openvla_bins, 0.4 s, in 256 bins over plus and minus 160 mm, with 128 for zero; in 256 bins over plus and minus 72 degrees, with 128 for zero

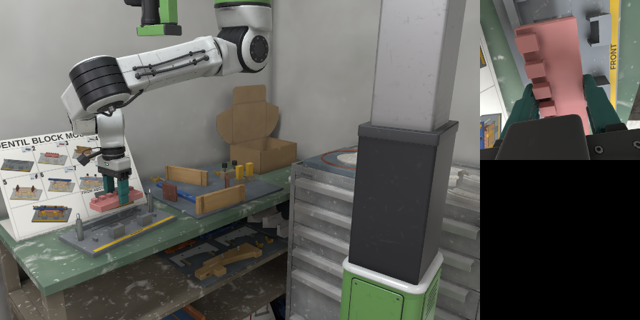R -365 110 1144, 0 96 27, 81 16 -57, 53. Base. Camera 515, 0 -96 -27

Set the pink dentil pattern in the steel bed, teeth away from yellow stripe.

127 162 135 128 129 128 119 128 128 128
